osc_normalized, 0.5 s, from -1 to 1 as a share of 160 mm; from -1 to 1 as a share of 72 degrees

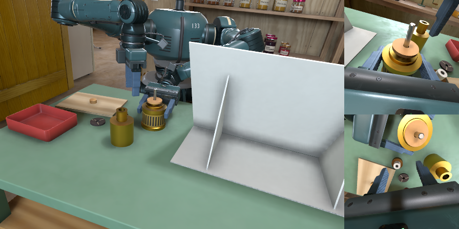R 489 -195 114, 1 -1 -100, 96 28 1, 64. L 522 -131 53, 90 -36 -24, -37 -93 0, 74. Base. Camera 1154 -183 364, -88 15 -45, 13 99 9

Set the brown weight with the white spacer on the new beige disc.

[-0.069, -0.176, -0.239, 0.000, 0.000, 0.000, -0.16, 0.000, 0.000, 0.000, 0.000, 0.000, 0.000, -0.15, 0.000, 0.000, 0.000]
